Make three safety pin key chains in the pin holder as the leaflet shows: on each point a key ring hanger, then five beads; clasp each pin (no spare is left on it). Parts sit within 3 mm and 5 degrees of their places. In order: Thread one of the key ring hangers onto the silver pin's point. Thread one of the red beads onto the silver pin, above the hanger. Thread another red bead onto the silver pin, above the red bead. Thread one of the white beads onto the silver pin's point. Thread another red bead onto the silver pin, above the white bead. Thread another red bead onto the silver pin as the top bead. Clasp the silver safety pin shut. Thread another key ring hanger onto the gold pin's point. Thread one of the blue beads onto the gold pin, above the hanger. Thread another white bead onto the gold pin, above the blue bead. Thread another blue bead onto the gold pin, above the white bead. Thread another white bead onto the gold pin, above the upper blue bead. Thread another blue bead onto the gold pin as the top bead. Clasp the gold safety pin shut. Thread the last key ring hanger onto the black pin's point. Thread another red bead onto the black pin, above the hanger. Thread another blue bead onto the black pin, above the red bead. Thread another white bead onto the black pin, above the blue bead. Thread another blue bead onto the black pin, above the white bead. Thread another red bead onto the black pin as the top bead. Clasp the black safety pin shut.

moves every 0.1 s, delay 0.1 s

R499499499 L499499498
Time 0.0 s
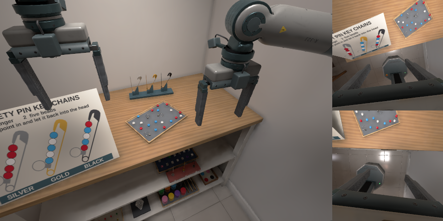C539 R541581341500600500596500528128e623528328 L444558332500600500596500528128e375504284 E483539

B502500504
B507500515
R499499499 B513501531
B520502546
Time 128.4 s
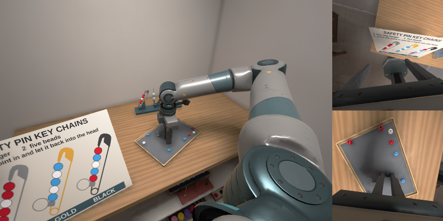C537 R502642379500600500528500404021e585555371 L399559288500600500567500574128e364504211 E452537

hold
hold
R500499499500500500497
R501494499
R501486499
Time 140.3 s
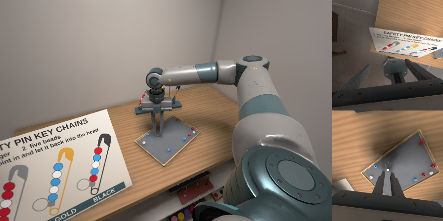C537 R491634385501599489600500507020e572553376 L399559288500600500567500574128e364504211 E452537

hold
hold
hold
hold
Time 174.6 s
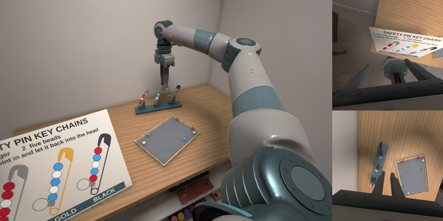C537 R497598433500600501542501409021e562540378 L399559288500600500567500574128e364504211 E452537

R474522432499477500500
R474524431499477500500
R475526432498476500500
R475527433498476500500
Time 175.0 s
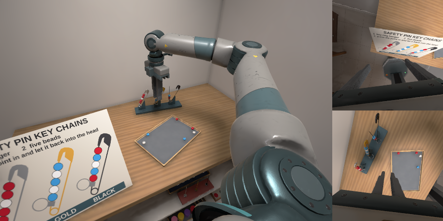C537 R489605412500600502562501422021e567542377 L399559288500600500567500574128e364504211 E452537

R475529434498476500500
R475532436499477500500e484508505
R477539440499478501500e483509505
R480545447499480501500
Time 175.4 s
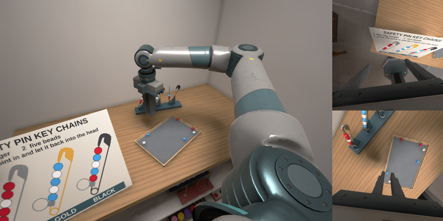C537 R480615390501600501582500443021e563545378 L399559288500600500567500574128e364504211 E452537

R485548459499482501500
R490547473499485500500
R495538485499488500500
R498528492499491500500
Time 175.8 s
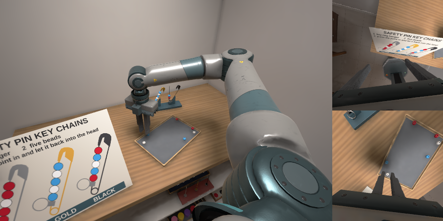C537 R475629378500600501591500458021e559549380 L399559288500600500567500574128e365504212 E452537

R499517496
R500509497
R500504498
hold
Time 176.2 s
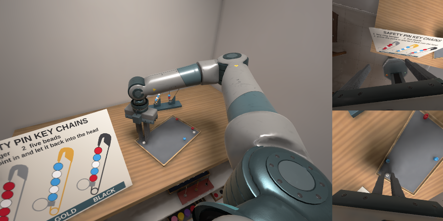C537 R475637377500600500594500465021e558552380 L399559288500600500567500574128e365504211 E452537

hold
hold
hold
R500506499
R500513499
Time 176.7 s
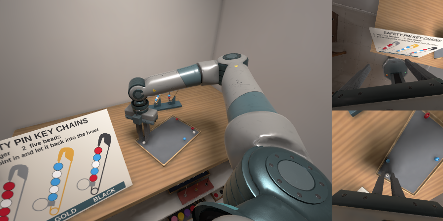C537 R475637377500600500594500466021e558552380 L399559288500600500567500574128e365504211 E452537

R500516498
R500513498
hold
R500502499
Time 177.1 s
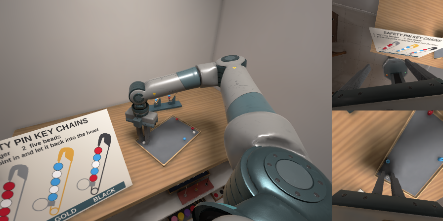C537 R475642376500600500594500465021e557554380 L399559288500600500567500574128e365504211 E452537

R500500499
hold
R500499499500499500490
hold
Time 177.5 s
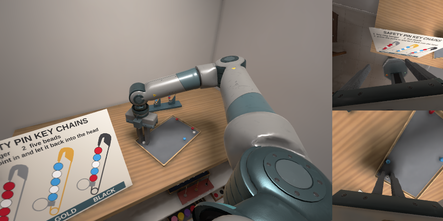C537 R475642377500600500594500466019e557555380 L399559288500600500567500574128e365504211 E452537

hold
hold
R500494499501501500500
R500485499501502500500e499492500
R501471500500504500500e502487499 Le500500502
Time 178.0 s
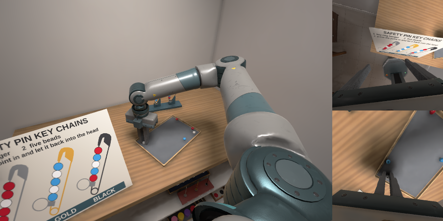C537 R475642377500600500594500466014e557555380 L399559288500600500567500574128e365504211 E452537

R502456503500507500500e504480499
R505445510500510500500e509480497 Le499504502
R509439520500513500500e513478496
R514442532500516500500
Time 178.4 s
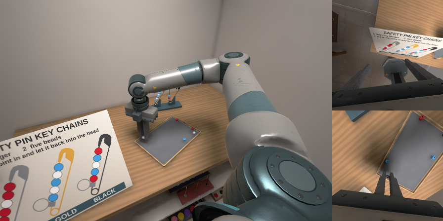C537 R475632378500600500592500460014e559550380 L399560288500600500567500574128e364505211 E452537

R519447544500518500500
R523455553500519500500
R526462558500521499500
R527467561500522499500
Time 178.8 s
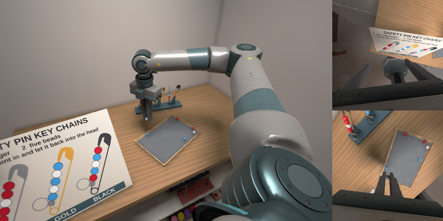C537 R481612393499600500581500442014e566544378 L399559288500600500567500574128e364505212 E452537

R527470562501522499500
R527472564501522500500e498492500
R527474564501522500500e493490501
R528476565501522500500
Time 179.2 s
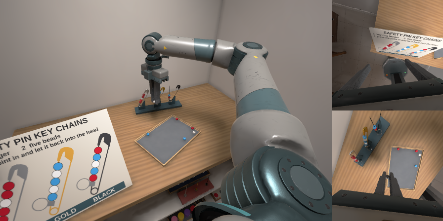C537 R489604410500600499567499426014e567542377 L399559288500600500567500574128e364505211 E452537

R528479565501522499500
R528481566502520499500
R528484567502519499500
R527490563502516499500
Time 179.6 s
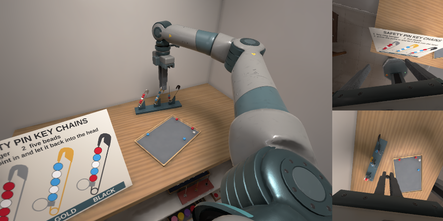C537 R497597431499600498548499412014e563540378 L399559288500600500567500574128e364505211 E452537

R524499555502514499500
R518507541502511499500
R511513526502508499500
R506513513502505499500
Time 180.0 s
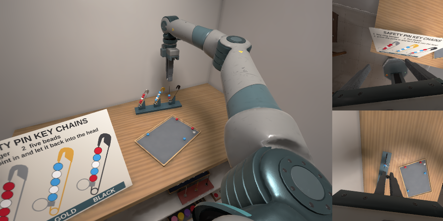C537 R505596450499600499532499405014e553539380 L399559288500600500567500574128e364505211 E452537

R502510505
hold
R501502499
hold
